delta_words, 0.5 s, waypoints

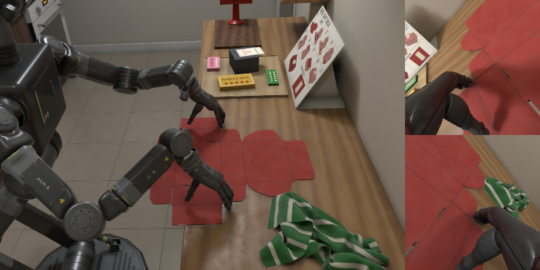R -32 864 880, -15 98 -11, 99 15 -1, 96, tips 15 -12 123, 22 105 124, 5 103 126, -13 107 122, -28 104 102. L -37 864 1283, -15 99 7, -99 -15 0, 96, tips 15 12 123, 21 -106 124, 4 -103 125, -13 -107 122, -28 -104 102. Base. Camera 1746, -3 58 81, 100 5 0

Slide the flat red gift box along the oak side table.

R right 1 up 15 tipleft 1t500500500i500493502m502505500r500500500l500500500 L left 2 up 24 near 7 tipleft 1t500500500i500500500m498497501 B500500500
